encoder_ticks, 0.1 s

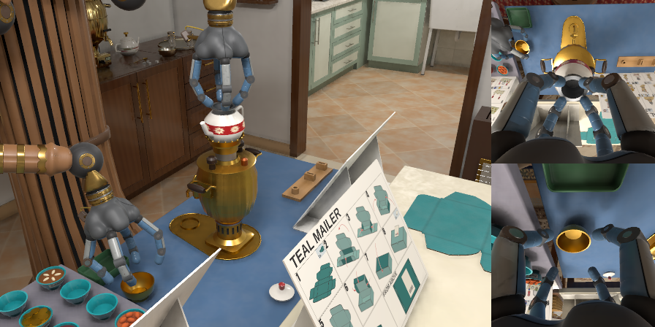R joints 74 71 -121 122 36 -65 20, 576 -316 786, 37 0 -93, 66 70 27, 104, tips 0 -62 179, 62 0 179, 0 62 179, -62 0 179. L joints 25 102 -91 101 102 -86 30, 639 -10 1130, -1 -1 -100, -70 72 0, 44, tips 0 29 179, 33 -1 179, -1 -35 180, -34 1 180. Torso joints 358. Base. Camera 1306 -900 1504, -50 74 -45, 83 55 -2
2892,2855,666,3440,2454,1306,2276,104,0,-62,179,62,0,179,0,62,179,-62,0,179,2328,3210,1009,3194,3213,1071,2387,44,0,29,179,33,-1,179,-1,-35,180,-34,1,180,358,0,0,2048

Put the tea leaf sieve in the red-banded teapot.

2892,2855,666,3440,2454,1306,2276,104,0,-62,179,62,0,179,0,62,179,-62,0,179,2328,3202,1004,3198,3204,1076,2390,30,0,22,176,22,0,175,0,-24,175,-22,0,175,358,0,0,2048
